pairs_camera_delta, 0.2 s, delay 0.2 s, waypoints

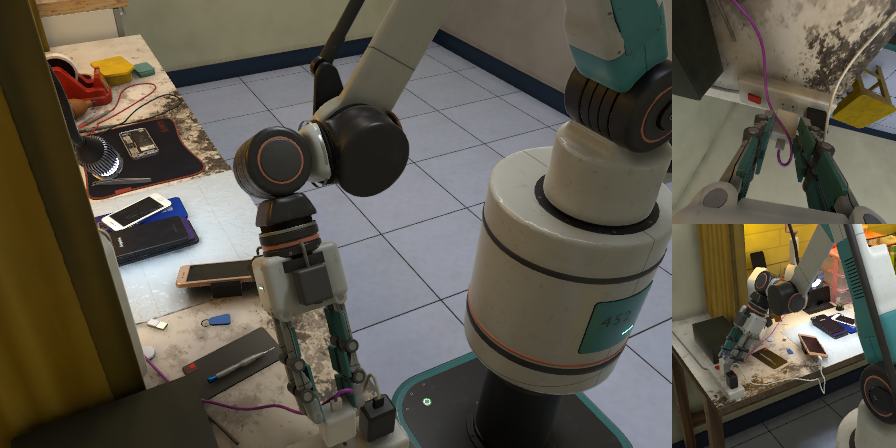R -9 181 638, 24 97 7, 90 -24 37, 35. Camera 629, 0 -80 -60

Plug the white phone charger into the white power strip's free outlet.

position x=+1 y=+4 z=+3 rotation rx=-0.8 ry=-0.6 rz=+1.2 grip=-34
